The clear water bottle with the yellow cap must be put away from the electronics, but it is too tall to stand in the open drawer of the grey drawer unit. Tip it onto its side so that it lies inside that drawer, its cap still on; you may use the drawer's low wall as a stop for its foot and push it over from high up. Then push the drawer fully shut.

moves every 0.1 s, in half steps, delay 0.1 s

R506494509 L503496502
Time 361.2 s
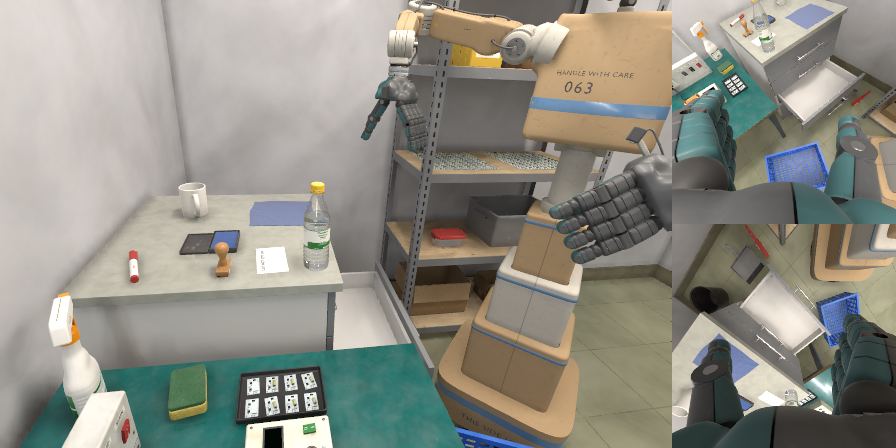C524 R545551535500600500581501442157t500404681i543593684m514593684r486593684l457593684e574460610 L616564406425559531547514587156t500597680i543407683m514407683r486407683l457407683e721550443

R504492505497502501500
R496486491491506499500
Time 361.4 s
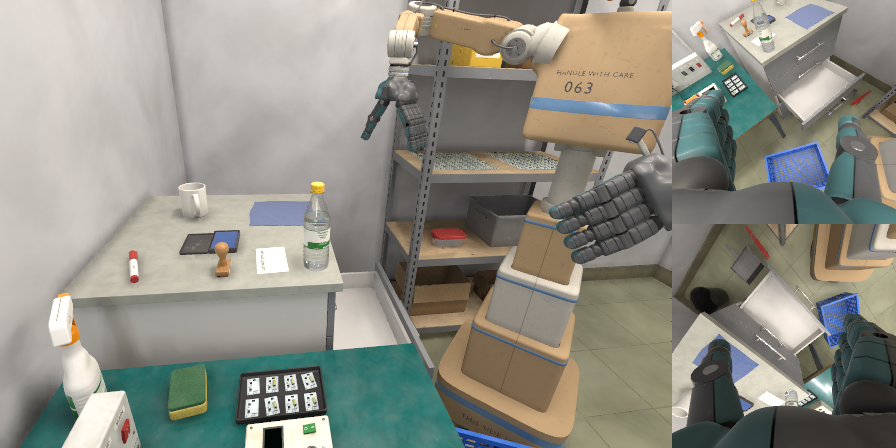C524 R545552535500600500581500441157t500404681i543593684m514593684r486593684l457593684e574460610 L616564406425559531547513587156t500597680i543407683m514407683r486407683l457407683e721550443

R484478469482514498500
R468468445471524498500 L503498499
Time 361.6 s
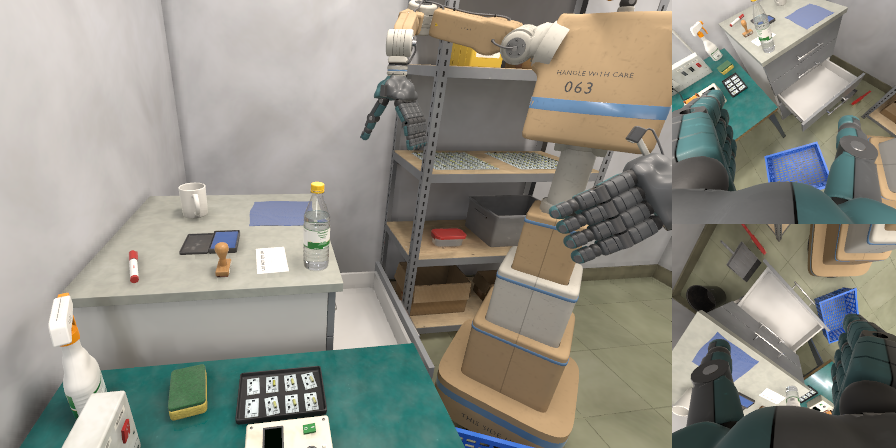C524 R544550532500600496579497439157t500404681i543593684m514593684r486593684l457593684e574460610 L616564406425559531547513587156t500597680i543407683m514407683r486407683l457407683e721550443

R454454422459532494500
R443438406450538490500
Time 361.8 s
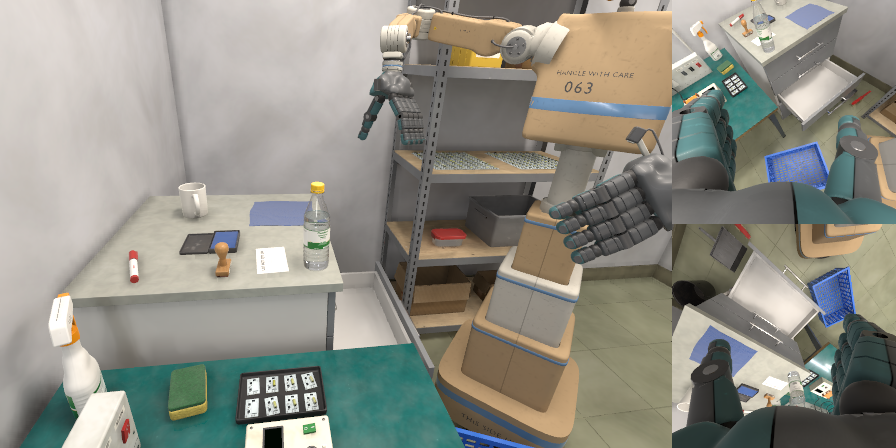C524 R539547525500599483572488432157t500404681i543593684m514593684r486593684l457593684e573463610 L616564406425559531547513587156t500597680i543407683m514407683r486407683l457407683e721550443

R434424393443542486500
R428408389438544483500
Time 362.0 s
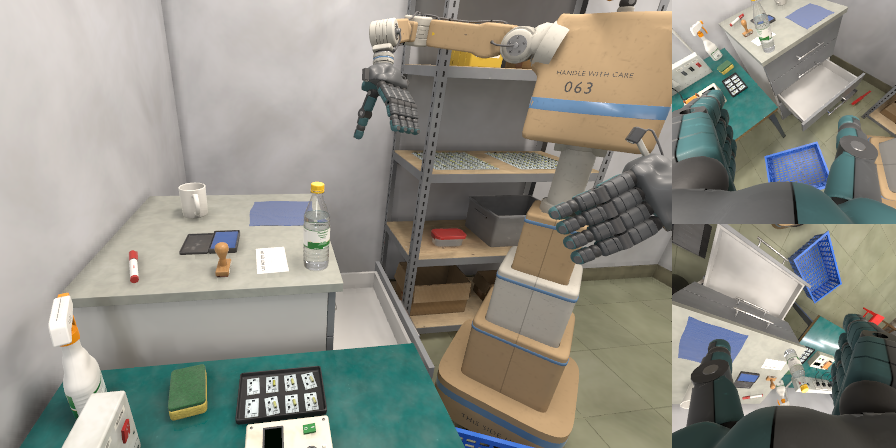C524 R532540513501593464560470425157t500404681i543593684m514593684r486593684l457593684e572470610 L616564406425559531547513587156t500597680i543407683m514407683r486407683l457407683e721550443

R427398391435542476500
R428392399436538474500
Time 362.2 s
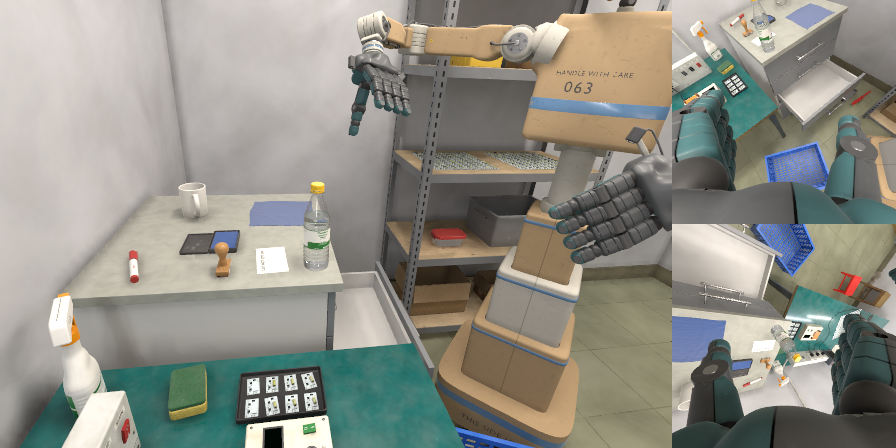C524 R523529500501582443544449426157t500404681i543593684m514593684r486593684l457593684e570477608 L616564406425559531547513587156t500597680i543407683m514407683r486407683l457407683e721550443

R430394407438536471500
R440402423445530471500
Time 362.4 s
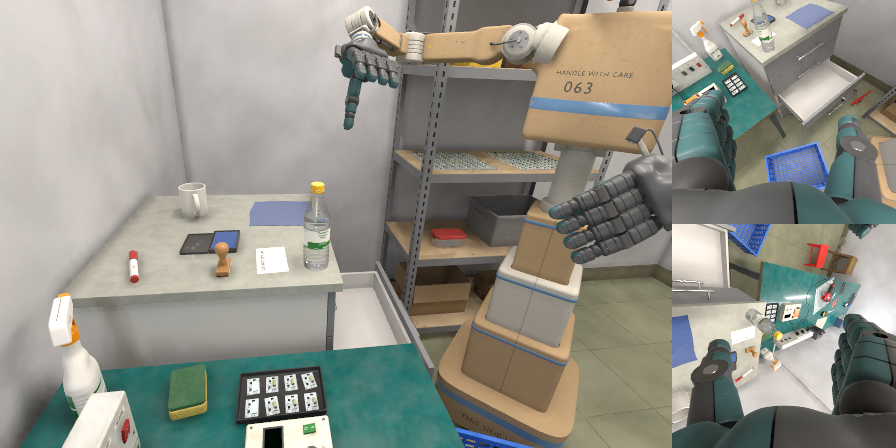C524 R515518488500566425527428436157t500404681i543593684m514593684r486593684l457593684e568485603 L616564406425559531547514587156t500597680i543407683m514407683r486407683l457407683e721550443

R450414436453524473500
R464430452462518478500
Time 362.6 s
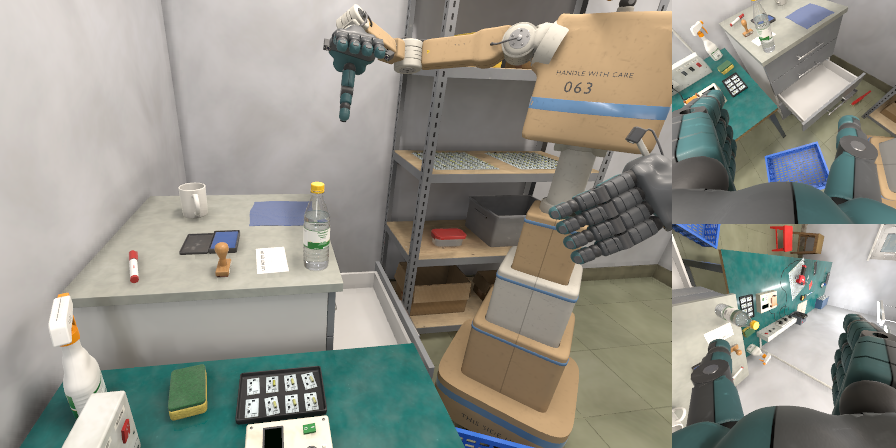C524 R507507480498551414511415449157t500404681i543593684m514593684r486593684l457593684e565491598 L616564406425559531547514587156t500597680i543407683m514407683r486407683l457407683e721550443

R477450469472512485500
R490470486484508492500
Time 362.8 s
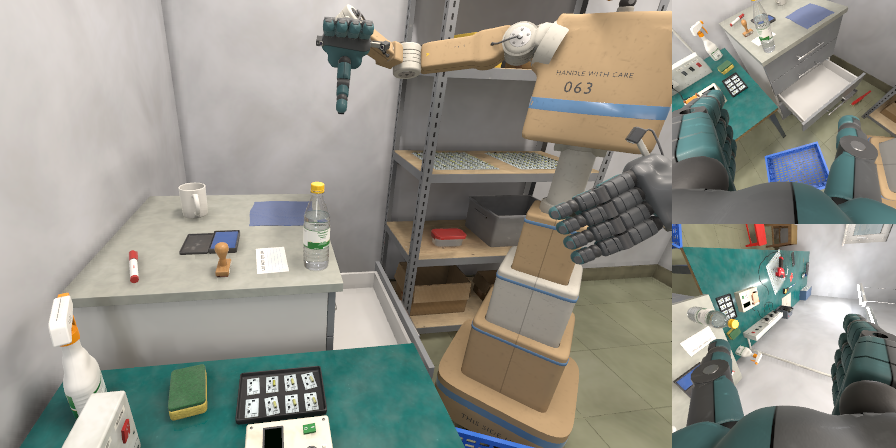C524 R503501475497540408501408460157t500404681i543593684m514593684r486593684l457593684e564495593 L616564406425559531547513587156t500597680i543407683m514407683r486407683l457407683e721550443

R499486497
hold
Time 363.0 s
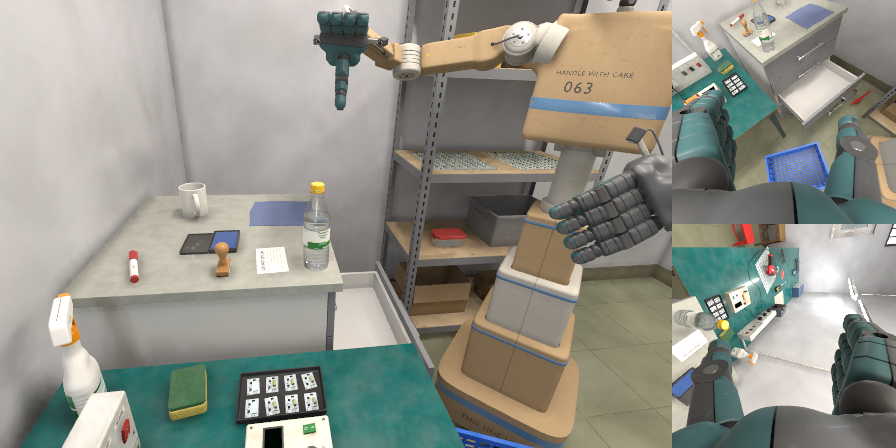C524 R502499474496536407498407464157t500404681i543593684m514593684r486593684l457593684e564496592 L616564406425559531547513587156t500597680i543407683m514407683r486407683l457407683e721550443

hold
hold
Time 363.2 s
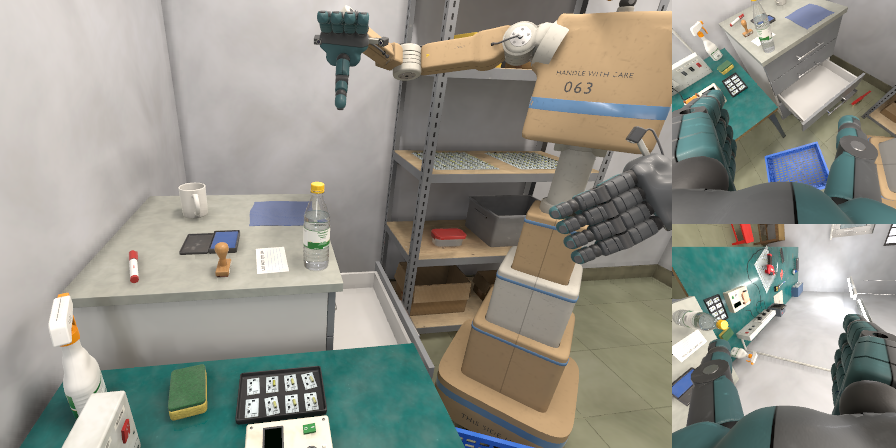C524 R502499474496536407498407464157t500404681i543593684m514593684r486593684l457593684e564496592 L616564406425559531547513587156t500597680i543407683m514407683r486407683l457407683e721550443

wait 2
R507494504
R508492505
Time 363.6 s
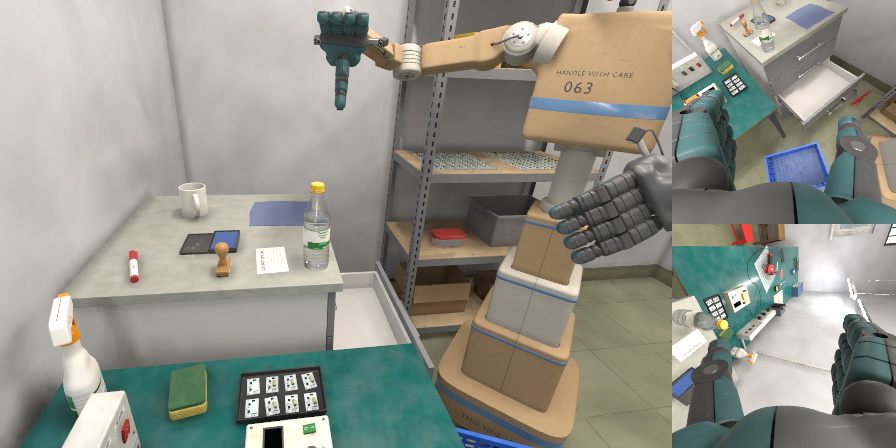C524 R502499474495536407498407464157t500404681i543593684m514593684r486593684l457593684e564496592 L616564406425559531547513587156t500597680i543407683m514407683r486407683l457407683e721550443

R508492505
hold
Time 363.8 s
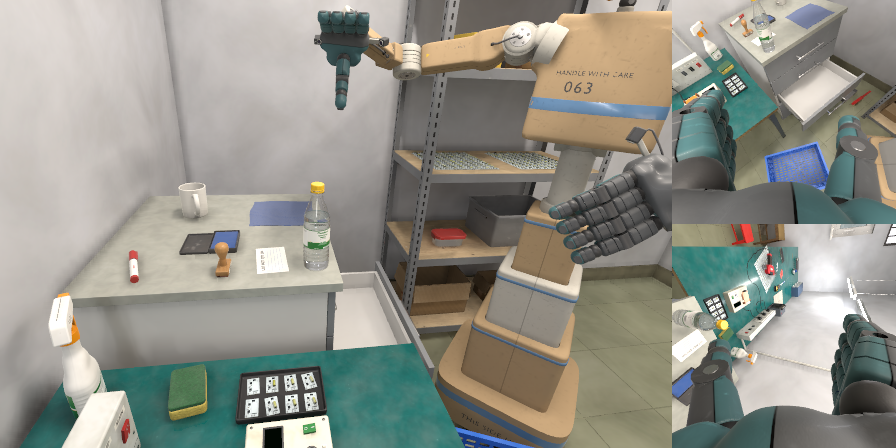C524 R502499474495536407498407464157t500404681i543593684m514593684r486593684l457593684e564495592 L616564406425559531547513587156t500597680i543407683m514407683r486407683l457407683e721550443

hold
hold
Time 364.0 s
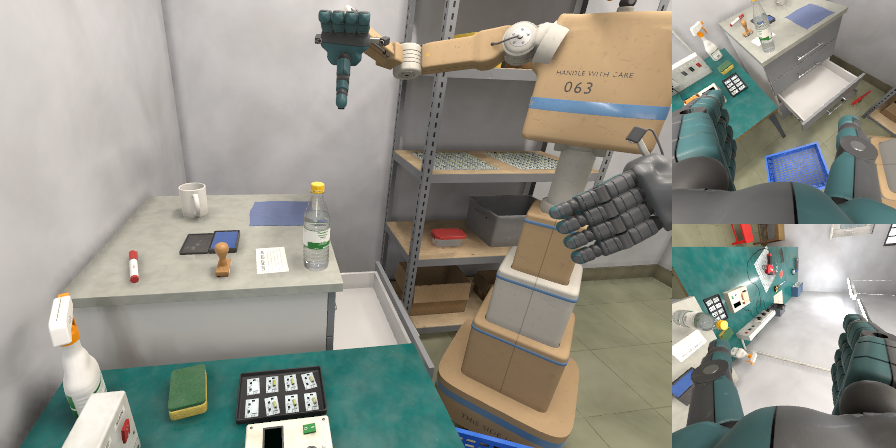C524 R503498474495536407498407464157t500404681i543593684m514593684r486593684l457593684e564495593 L616564406425559531547513587156t500597680i543407683m514407683r486407683l457407683e721550443

R506494499498500499500
R510492492494500499500
R513490482486502496500
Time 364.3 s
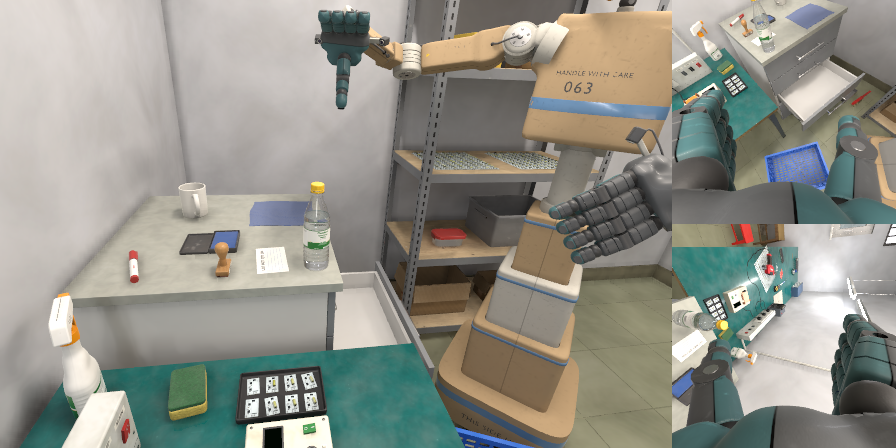C524 R503498474496535407498407465157t500404681i543593684m514593684r486593684l457593684e564495592 L616564406425559531547513587156t500597680i543407683m514407683r486407683l457407683e721550443

R518488471479502492500
R520486463472504488500
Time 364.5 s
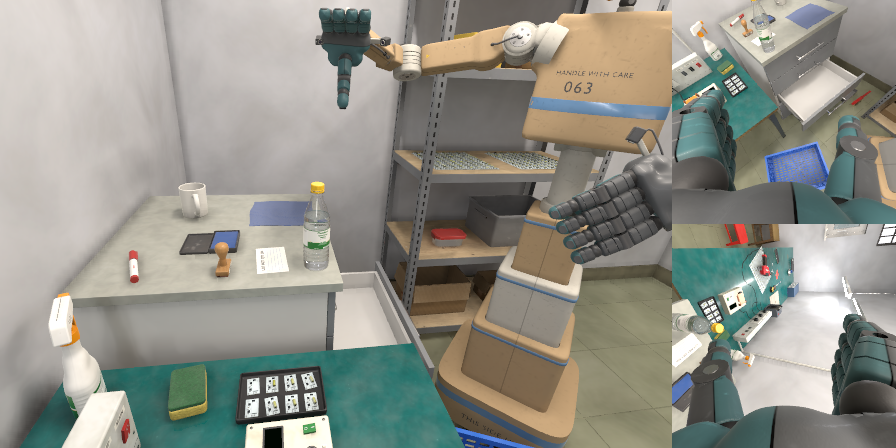C524 R504498471496531405496405469157t500404681i543593684m514593684r486593684l457593684e564497592 L616564406425559531547513587156t500597680i543407683m514407683r486407683l457407683e721550443

R521480459466506483500
R518480459462510478500
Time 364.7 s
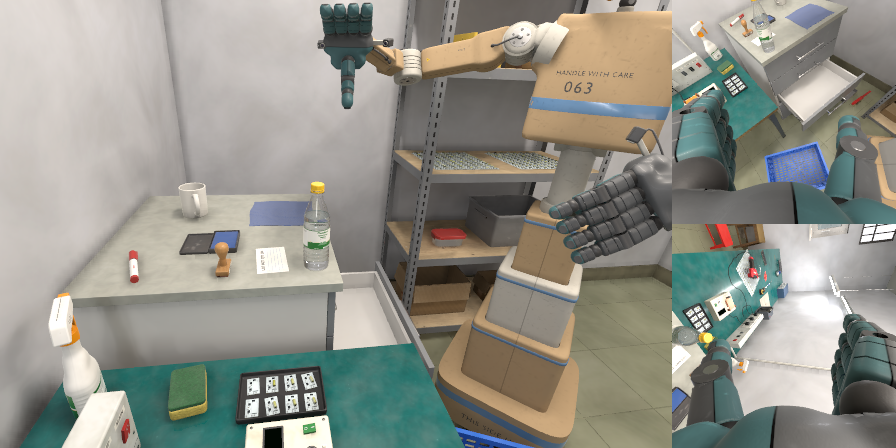C524 R505496467496521402492403479157t500404681i543593684m514593684r486593684l457593684e565501591 L616564406425559531547513587156t500597680i543407683m514407683r486407683l457407683e721550443

R513480463458514474500
R506482471456518468500
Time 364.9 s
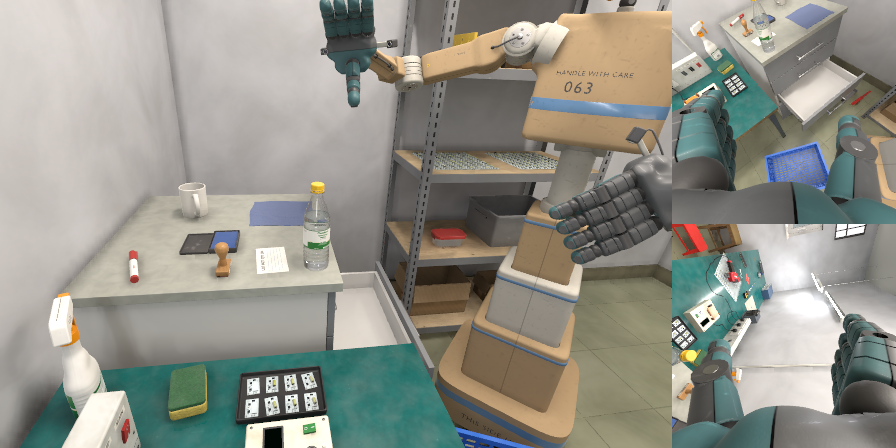C524 R507494462493508401483402494157t500404681i543593684m514593684r486593684l457593684e566507589 L616564406425559531547513587156t500597680i543407683m514407683r486407683l457407683e721550443

R499490478458520462500
R491504488458524458500
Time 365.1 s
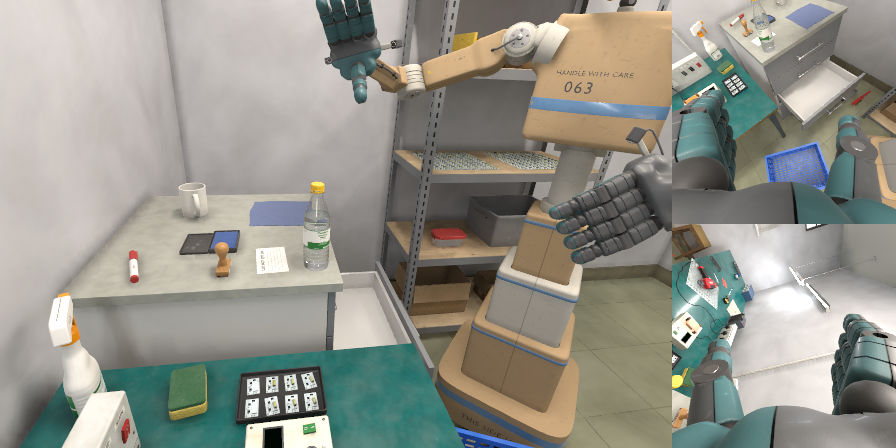C524 R507493458487492401471405511157t500404681i543593684m514593684r486593684l457593684e568514587 L616564406425559531547513587156t500597680i543407683m514407683r486407683l457407683e721550443

R486522496460528451500
R481542505466530446500
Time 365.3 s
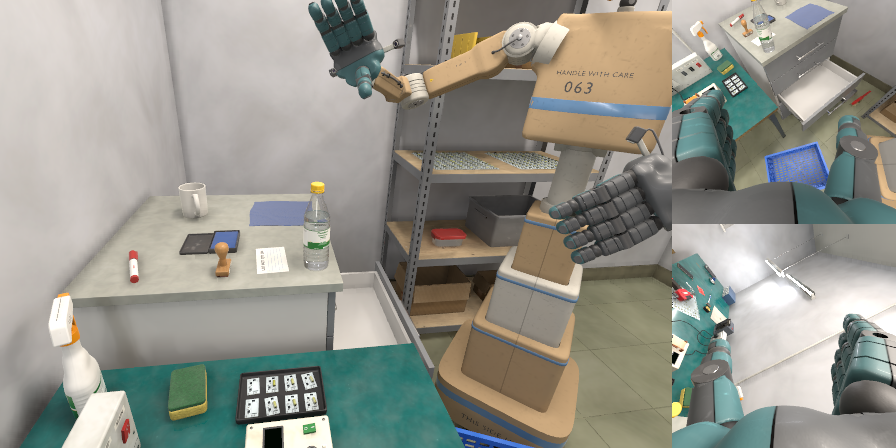C524 R505493457476480405458414529157t500404681i543593684m514593684r486593684l457593684e571521585 L616564406425559531547513587156t500597680i543407683m514407683r486407683l457407683e721550443

R480562509472530443500
R487580513478528441500
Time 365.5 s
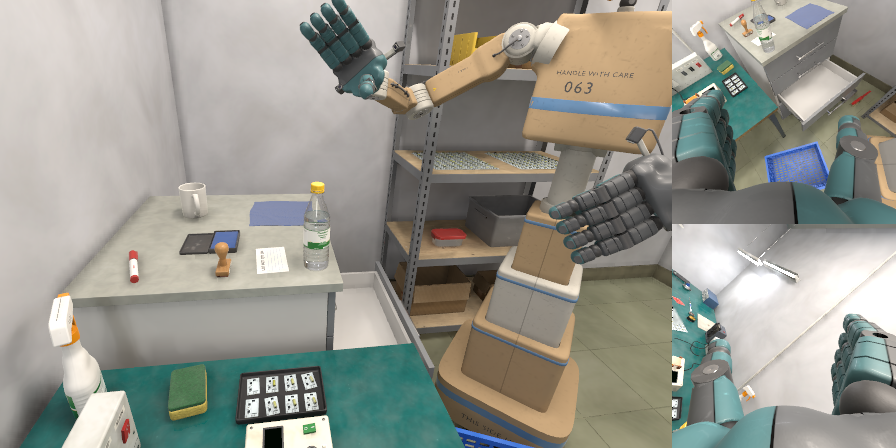C524 R503498457460475412445429545157t500404681i543593684m514593684r486593684l457593684e576530583 L616564406425559531547513587156t500597680i543407683m514407683r486407683l457407683e721550443

R496596514485526441500
R505608515489522442500
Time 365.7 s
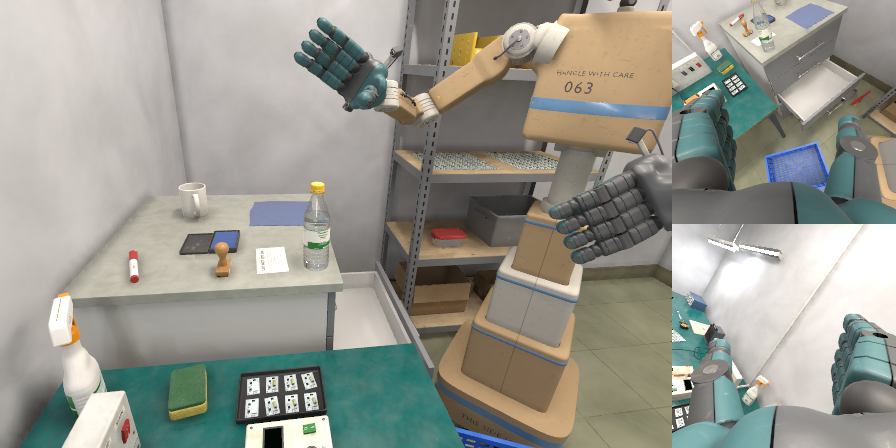C524 R500507458445478419437448557157t500404681i543593684m514593684r486593684l457593684e581537581 L616564406425559531547513587156t500597680i543407683m514407683r486407683l457407683e721550443

R519610512494518445500
R528608508499516448500
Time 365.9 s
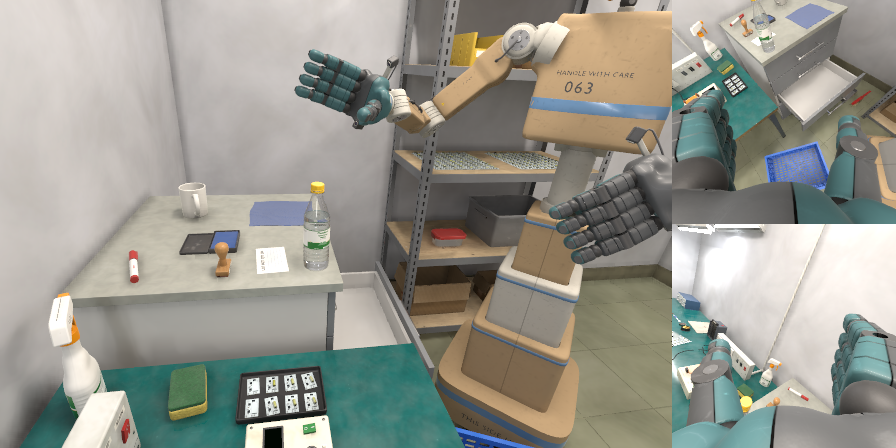C524 R500519459434488426432466565157t500404681i543593684m514593684r486593684l457593684e586543579 L616564406425559531547513587156t500597680i543407683m514407683r486407683l457407683e721550443

R536596503501512453500
R539584501502508459500
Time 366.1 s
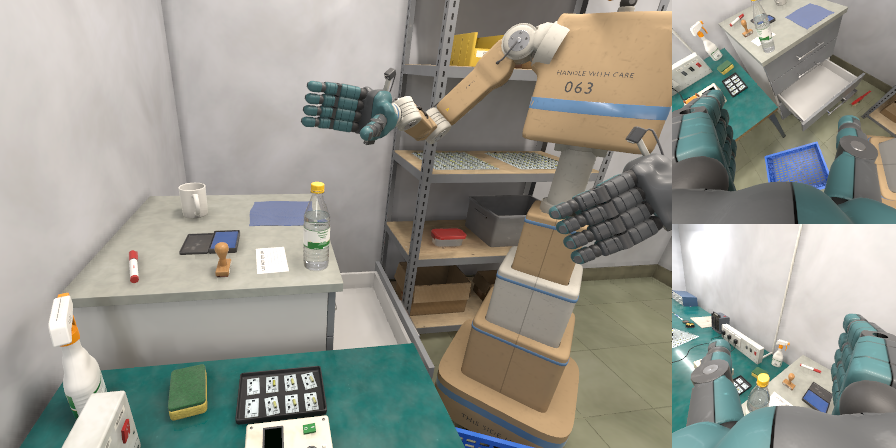C524 R503532461428501430431481570157t500404681i543593684m514593684r486593684l457593684e592548577 L616564406425559531547513587156t500597680i543407683m514407683r486407683l457407683e721550443

R538568500502504466500
R533550499503502476500
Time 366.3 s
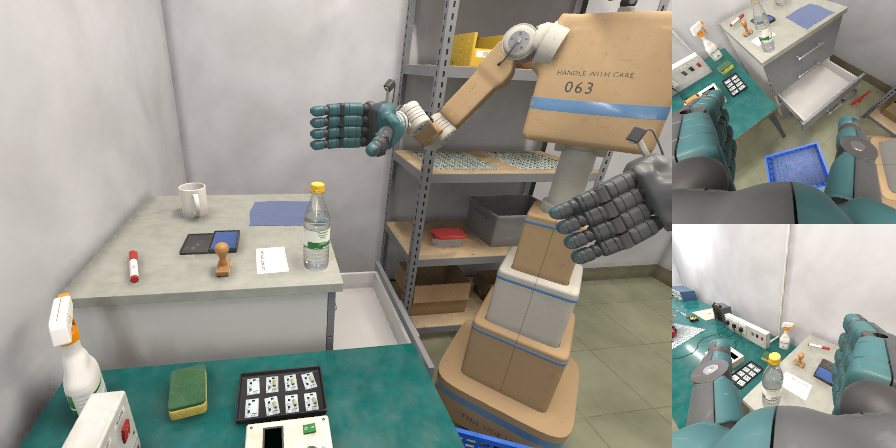C524 R507543461427513433432492573157t500404681i543593684m514593684r486593684l457593684e596552576 L616564406425559531547513587156t500597680i543407683m514407683r486407683l457407683e721550443

R525530501503502483500
R513512501
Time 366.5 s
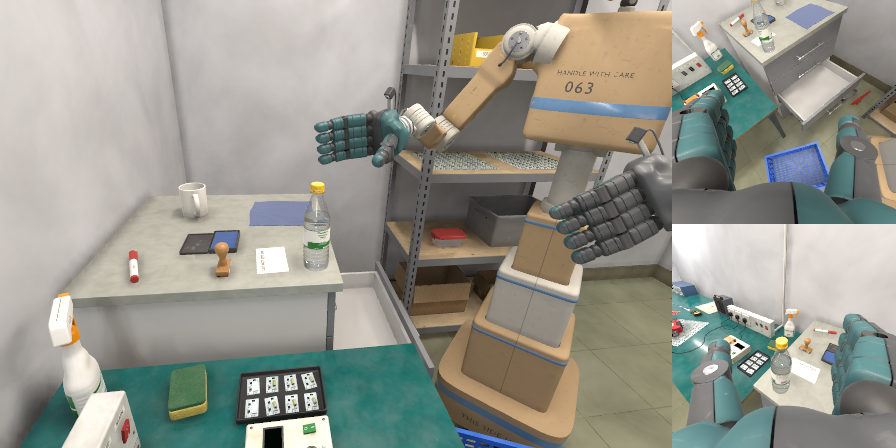C524 R511549461428521434432498574157t500404681i543593684m514593684r486593684l457593684e599554575 L616564406425559531547513587156t500597680i543407683m514407683r486407683l457407683e721550443

hold
hold
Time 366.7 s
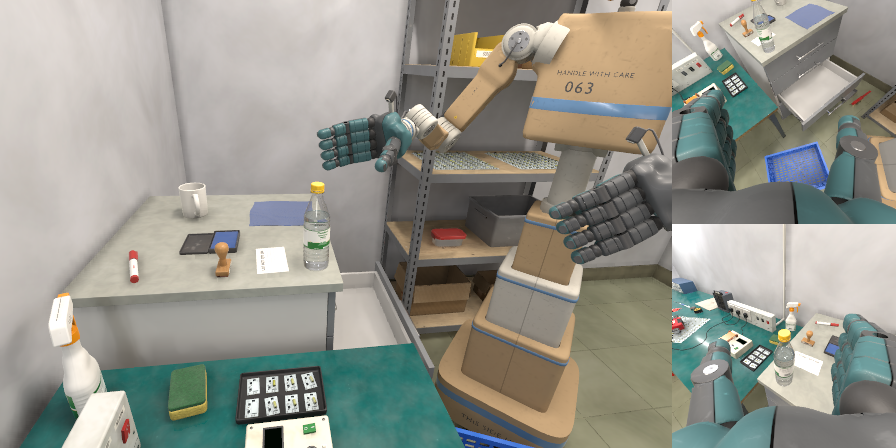C524 R512551461428524435433500574157t500404681i543593684m514593684r486593684l457593684e600555574 L616564406425559531547513587156t500597680i543407683m514407683r486407683l457407683e721550443

hold
hold
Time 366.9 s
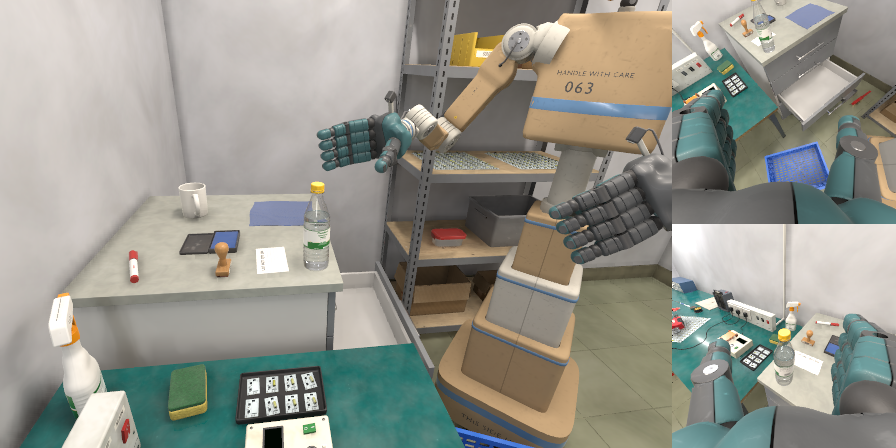C524 R512551461428524435433500574157t500404681i543593684m514593684r486593684l457593684e600554574 L616564406425559531547513587156t500597680i543407683m514407683r486407683l457407683e721550443

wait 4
R503496499
R503500499 L503496502
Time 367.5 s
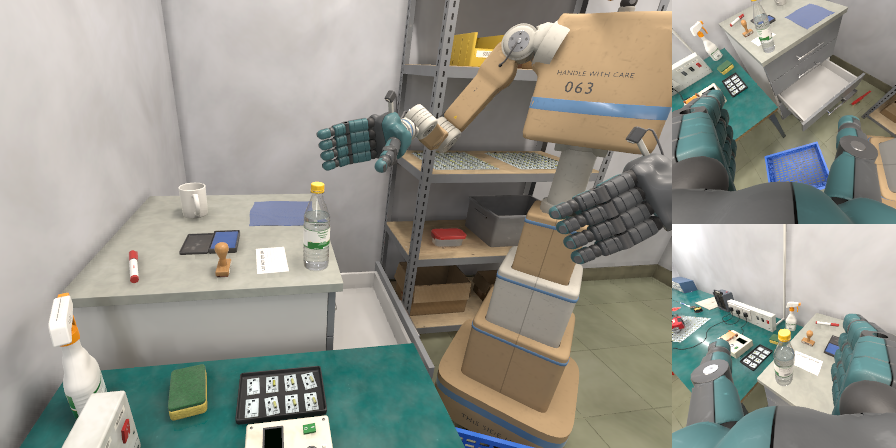C524 R512551461428524435433500574157t500404681i543593684m514593684r486593684l457593684e599554574 L616564406425559531547513587156t500597680i543407683m514407683r486407683l457407683e721550443

R503508502e496512491 L503494502e494504491
R503516502e495522492 Le492512486
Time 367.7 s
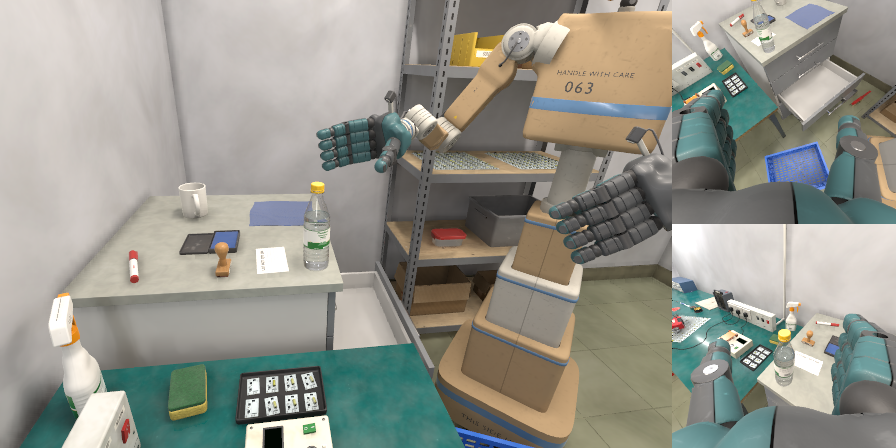C524 R512552460428524435433500574157t500404681i543593684m514593684r486593684l457593684e600555574 L616564406425559531547513587156t500597680i543407683m514407683r486407683l457407683e721550443

R503522502e495528490 Le493516484
R503524499e495530490 Le492516483
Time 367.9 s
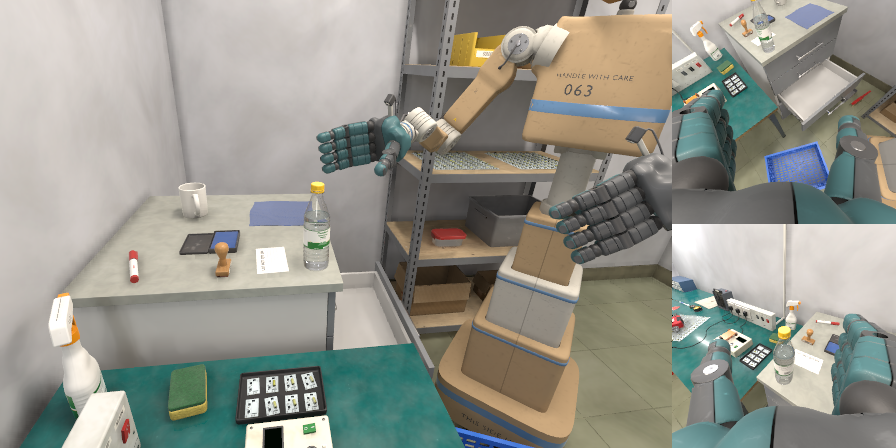C524 R512554461428524435433500574157t500404681i543593684m514593684r486593684l457593684e599557574 L616564406426559531547513587156t500597680i543407683m514407683r486407683l457407683e720552442

R503530499e496534491 Le492520483
R504532500e496538491 L504496500e493522481
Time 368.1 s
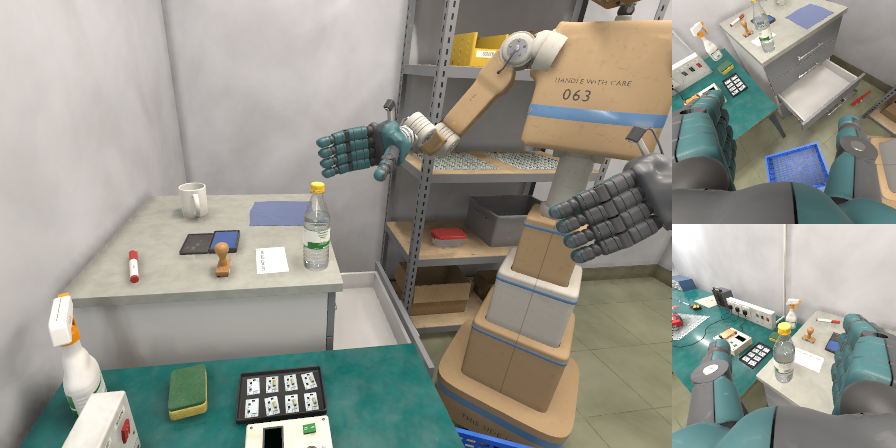C524 R512557460428524435433500574157t500404681i543593684m514593684r486593684l457593684e599560574 L616564406425559531547514587156t500597680i543407683m514407683r486407683l457407683e720555441

R503534502e496540491 Le491522480
R503536502e496540491 Le491522480
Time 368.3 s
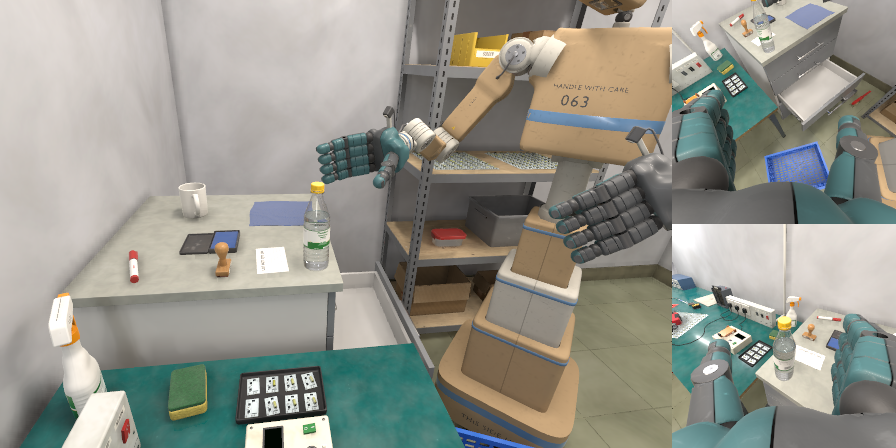C524 R512562460428524435433500574157t500404681i543593684m514593684r486593684l457593684e599565574 L616564406425559531546513588156t500597680i543407683m514407683r486407683l457407683e720558440

R503534502e496538491 Le490520482
R504532500e496536491 Le490520482
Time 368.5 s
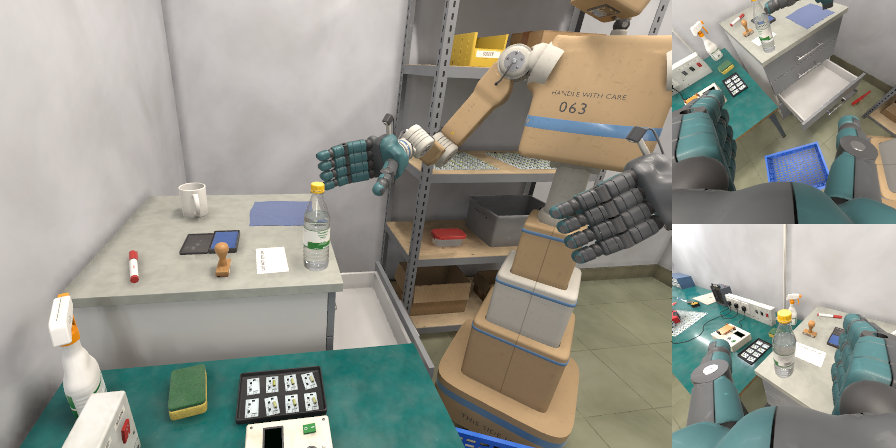C524 R512566460428524435433500574157t500404681i543593684m514593684r486593684l457593684e599569574 L616564406425559530546514588156t500597680i543407683m514407683r486407683l457407683e719561438

R504528500e496534491 Le490518482
R503526499e496530491 Le491514485
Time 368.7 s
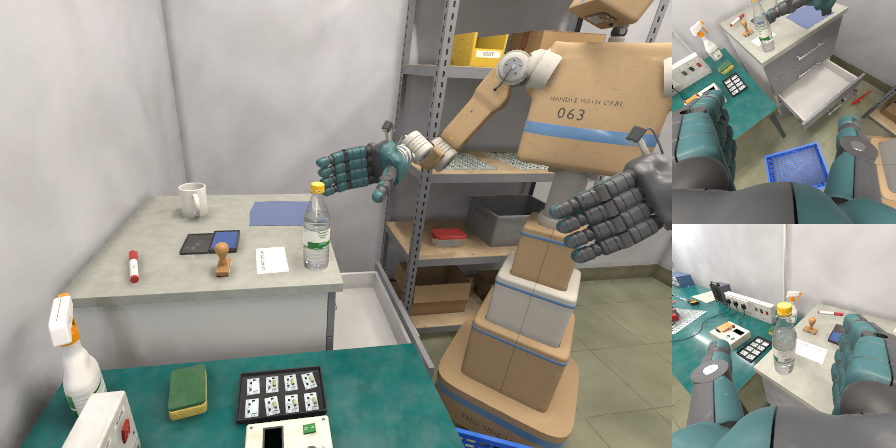C524 R512570461428524435433500574157t500404681i543593684m514593684r486593684l457593684e599573574 L616564406425559530546514587156t500597680i543407683m514407683r486407683l457407683e719564436

R502520501e496522491 L503498502e491510488
R503514502e496516491 Le492506490
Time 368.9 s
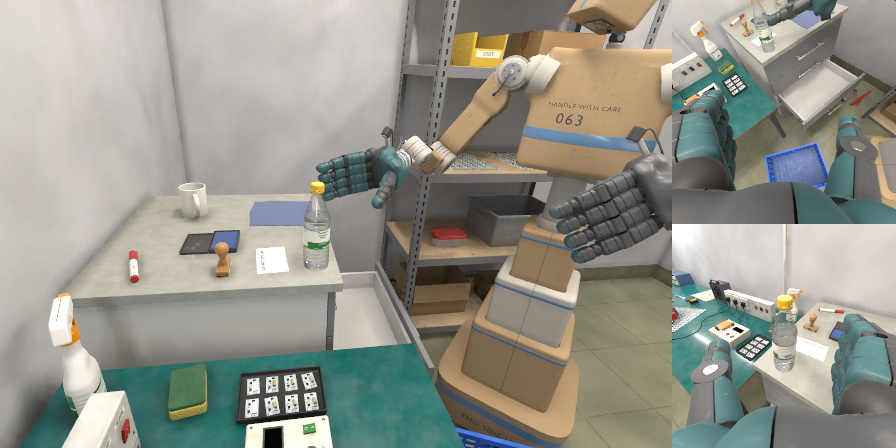C524 R512574460428524435433500574157t500404681i543593684m514593684r486593684l457593684e599577574 L616564406425559530546513588156t500597680i543407683m514407683r486407683l457407683e719566435

R503506502e496510491
L503498499
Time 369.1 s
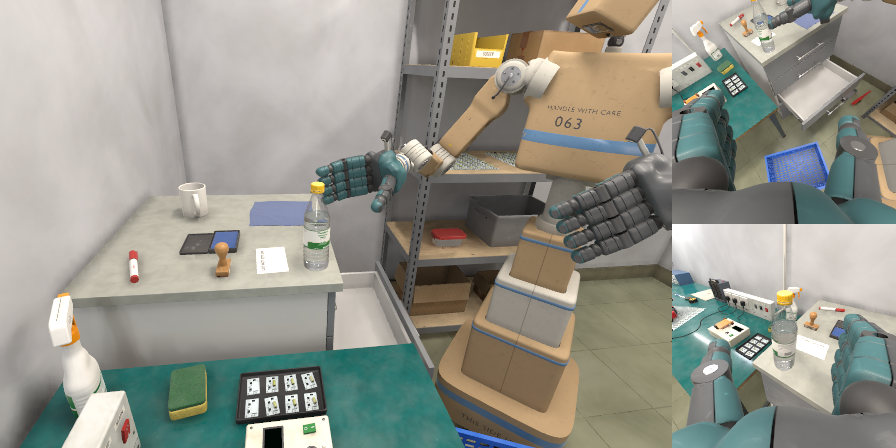C524 R512576460428524435433500574157t500404681i543593684m514593684r486593684l457593684e599579574 L616564406426559531547513587156t500597680i543407683m514407683r486407683l457407683e718567434

hold
hold
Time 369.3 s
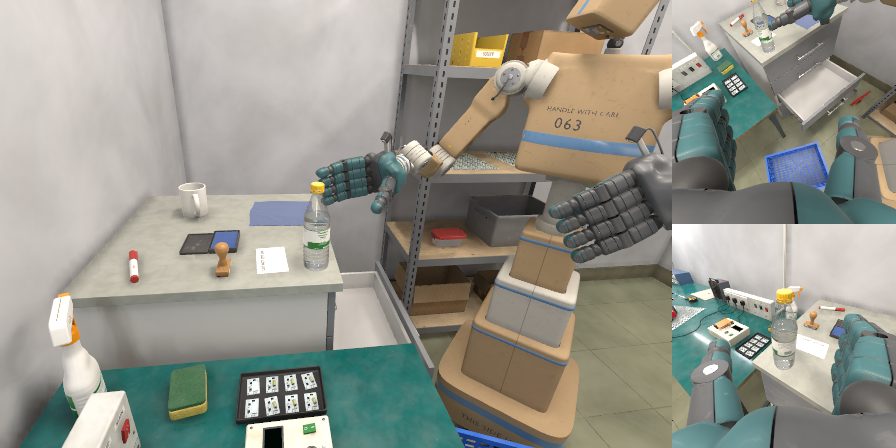C524 R512576461428524435433500574157t500404681i543593684m514593684r486593684l457593684e599579574 L616564406426559531547513587156t500597680i543407683m514407683r486407683l457407683e718568434

L503498502
hold
R503498499t500503500i500497500m500497500r500497500l500497500
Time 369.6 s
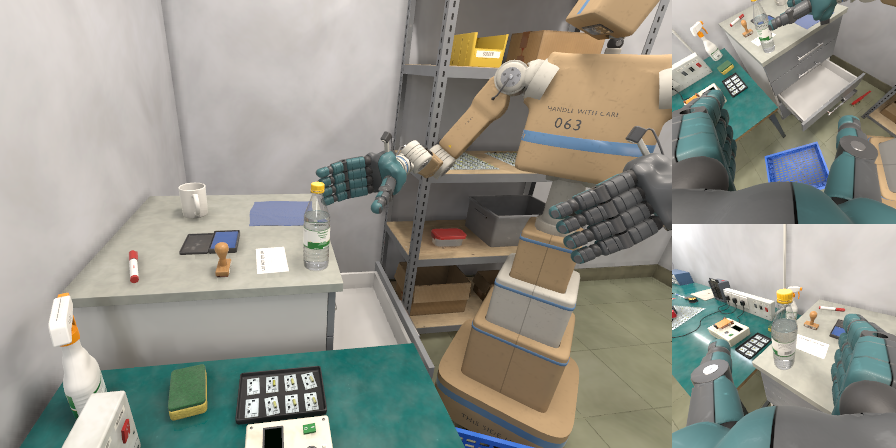C524 R512576460428524435433500574157t500404681i543593684m514593684r486593684l457593684e599579574 L616564406425559531547513587156t500597680i543407683m514407683r486407683l457407683e718568434

R499506497t500508500i500491500m500491500r500491500l500491500
R493514493t500511500i500488500m500488500r500488500l500488500
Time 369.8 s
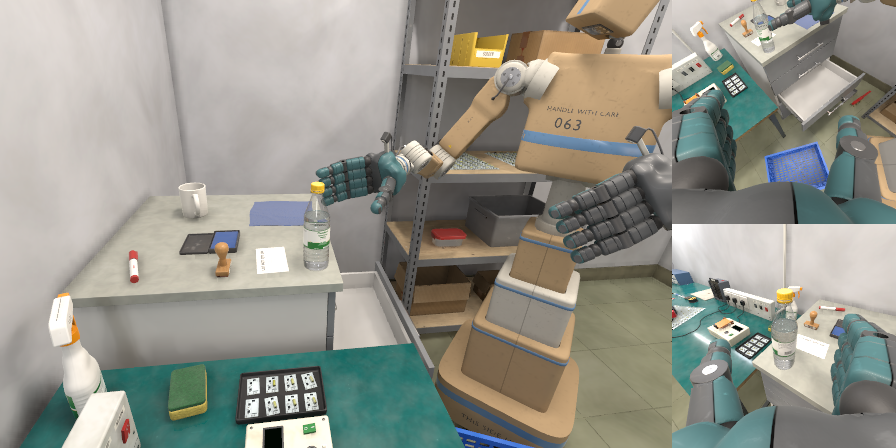C524 R512577460428524435433500574157t500406681i543591684m514591684r486591684l457591684e599579574 L616564406425559531547513587156t500597680i543407683m514407683r486407683l457407683e718568434

R487524487t500510500i500489500m500489500r500489500l500489500
R481530481t500510499i500489500m500489500r500489500l500489500
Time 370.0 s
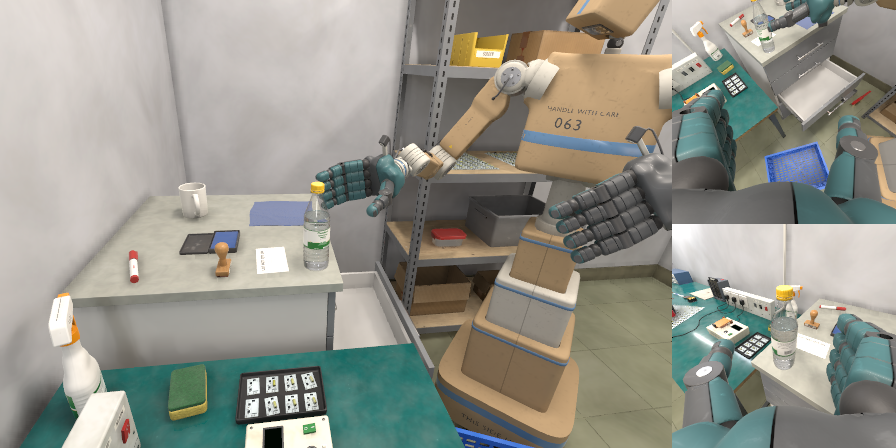C524 R510579459428524435433500574145t500412681i543583684m514583684r486583684l457583684e599580573 L616564406425559531547514587156t500597680i543407683m514407683r486407683l457407683e718568434

R478532479t500509499i500489500m500489500r500489500l500489500
R476530478t500510499i500490499m500490499r500490499l500490499
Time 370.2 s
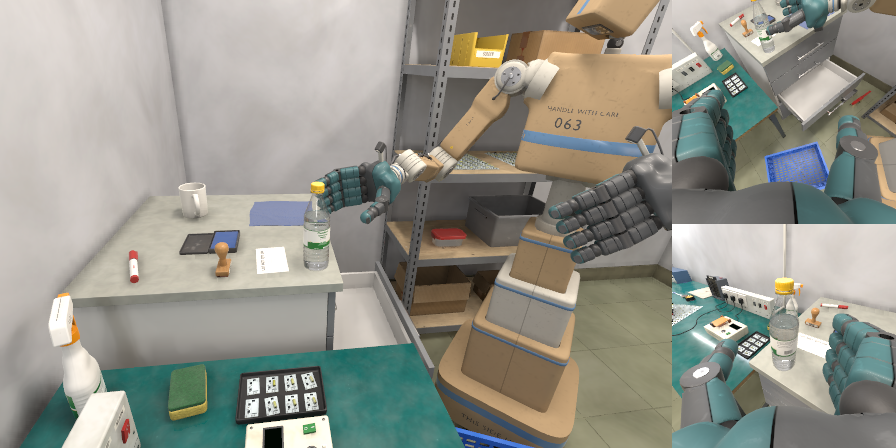C524 R508583457428524435432500574133t500418681i543577684m514577684r486577684l457577684e600580570 L616564406425559531547513587156t500597680i543407683m514407683r486407683l457407683e718568434

R475526475t500510499i500490499m500490499r500490499l500490499
R474520474t500511500i500489500m500489500r500489500l500489500
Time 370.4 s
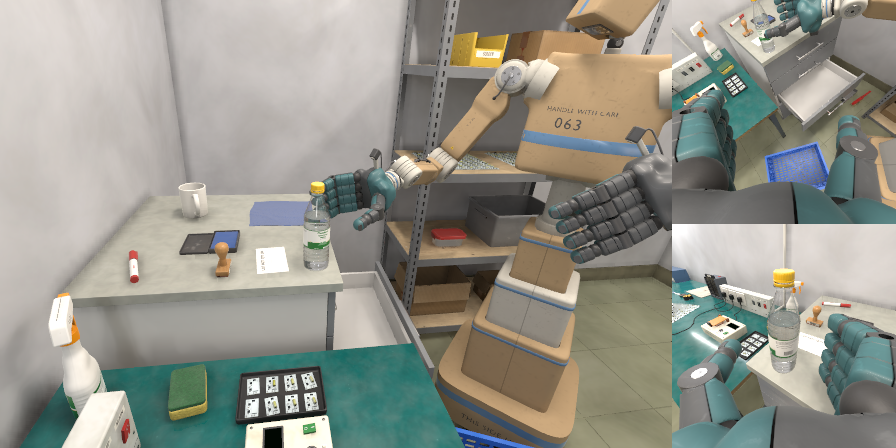C524 R504587454428524434432500574121t500423681i543570684m514570684r486570684l457570684e599580567 L616564406425559531547514587156t500597680i543407683m514407683r486407683l457407683e718568434

R470516472t500511500i500488500m500488500r500488500l500488500
R470514472t500511500i500487500m500487500r500487500l500487500
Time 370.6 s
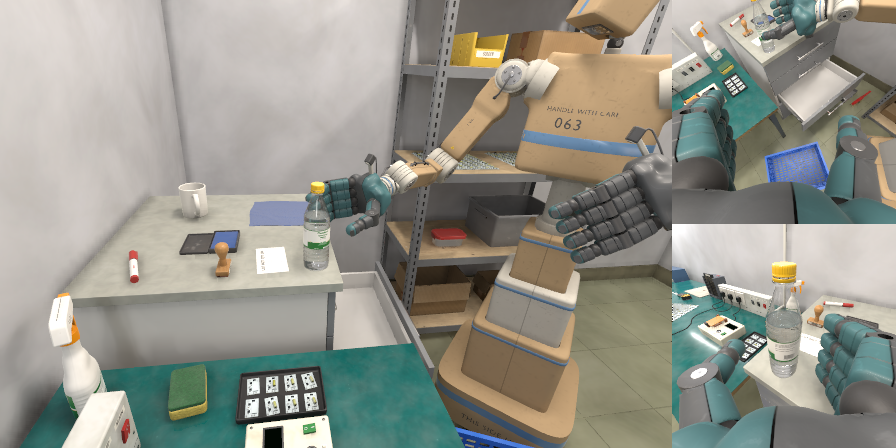C524 R501590451428524434432500574109t500429681i543564683m514564683r486564683l457564683e598580563 L616564406425559531547514587156t500597680i543407683m514407683r486407683l457407683e718568434

R477508476t500511500i500489500m500489500r500489500l500489500
R484502483t500511500i500495500m500495500r500495500l500495500
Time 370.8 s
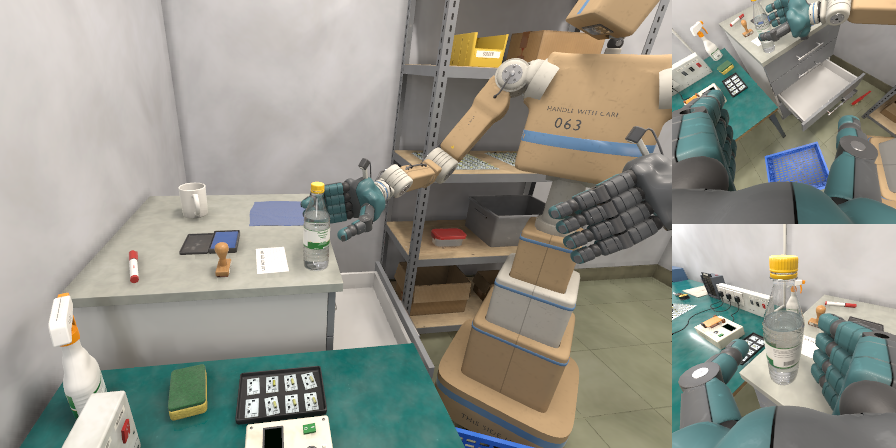C524 R497592448428524434432500574096t500434681i543556683m514556683r486556683l457556683e596578558 L616564406425559531547513587156t500597680i543407683m514407683r486407683l457407683e718568434

R489498488t500500499i500499500m500499500r500499500l500499500
R491500492t500503500i500498500m500498500r500498500l500498500
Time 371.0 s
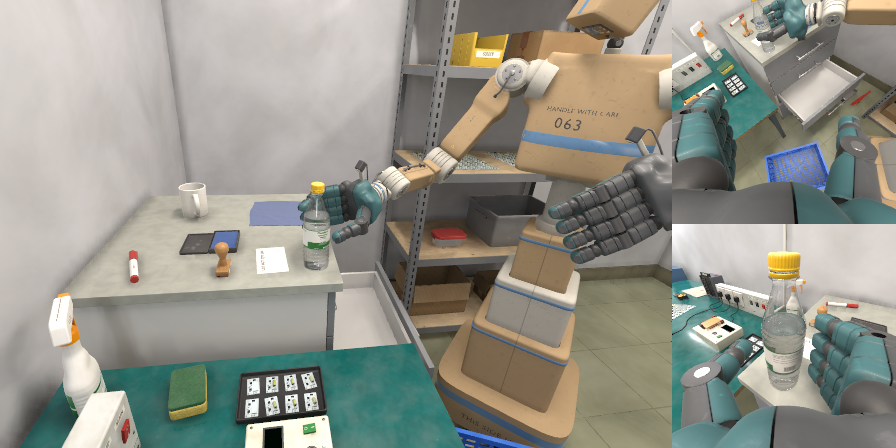C524 R495592446428524434432500574087t500440681i543553683m514553683r486553683l457553683e595577555 L616564406425559531547513587156t500597680i543407683m514407683r486407683l457407683e718568434

R496498495t500502500i500497500m500497500r500497500l500497500
R501496498t500509500i500495500m500495500r500495500l500495500
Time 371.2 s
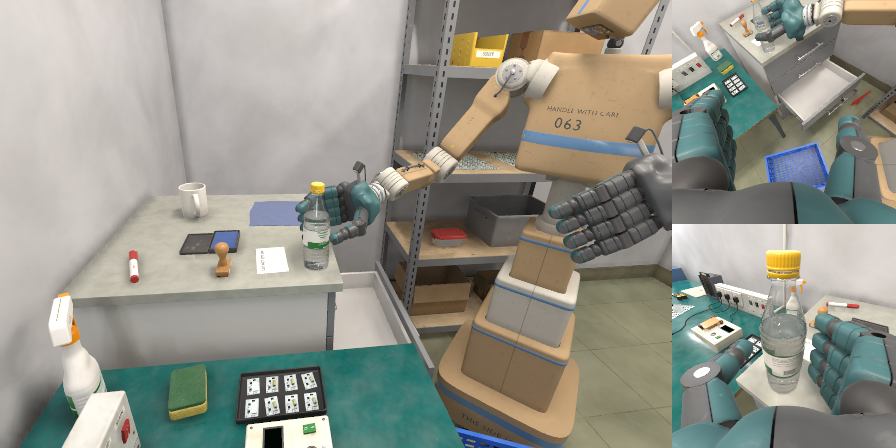C524 R494593445428524435432500574087t500439680i543552683m514552684r486552683l457552684e594577554 L616564406425559531547513587156t500597680i543407683m514407683r486407683l457407683e718568434

R503494499t500511500i500495500m500495500r500495500l500495500
Rt500503500i500499500m500499500r500499500l500499500
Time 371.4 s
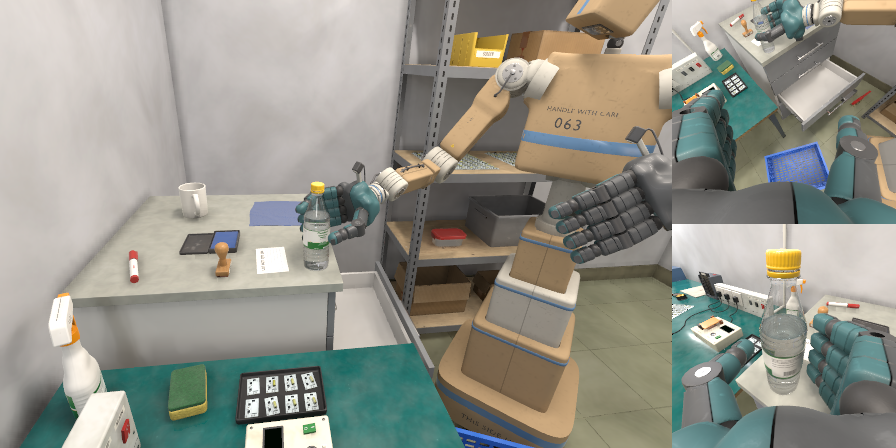C524 R494593445428524435433500574081t500443680i543549684m514549684r486549684l457549684e594576553 L616564406425559531547513587156t500597680i543407683m514407683r486407683l457407683e718568434

Rt500507500i500496500m500496500r500496500l500496500
R502496501t500504500i500495500m500495500r500495500l500495500
Rt500509500i500489500m500489500r500489500l500489500
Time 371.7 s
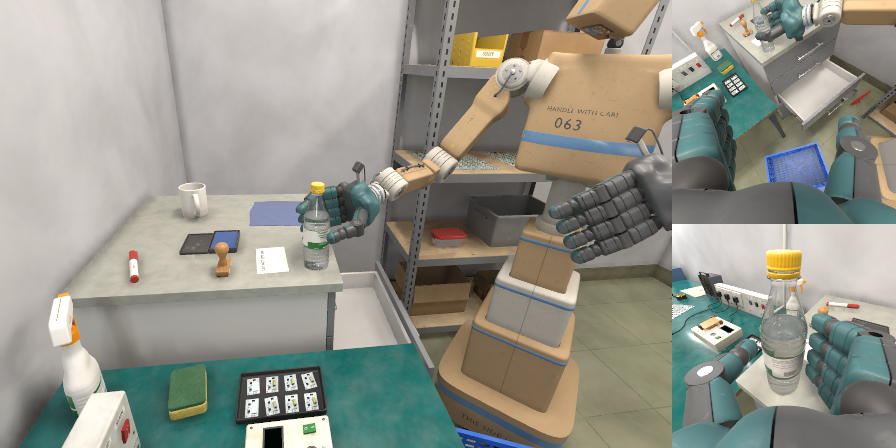C524 R494593445428524435433500574075t500447680i543548684m514548684r486548684l457548684e594576553 L616564406425559531547513587156t500597680i543407683m514407683r486407683l457407683e718568434

Rt500512500i500488500m500488500r500488500l500488500
Rt500512500i500488500m500488500r500488500l500488500
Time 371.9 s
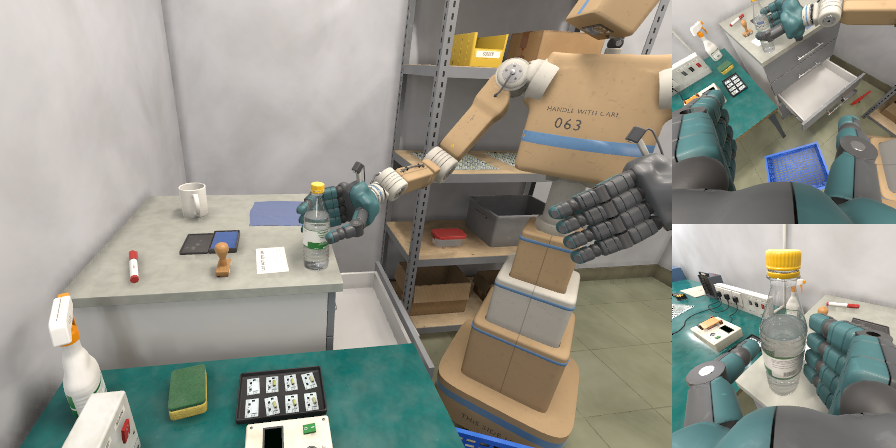C524 R494593444428524435433500574067t500450681i543543684m514543684r486543684l457543684e594576553 L616564406425559531547513587156t500597680i543407683m514407683r486407683l457407683e718568434

R504496500t500508500i500495500m500495500r500501500l500501500
Rt500499500i500494500m500501500
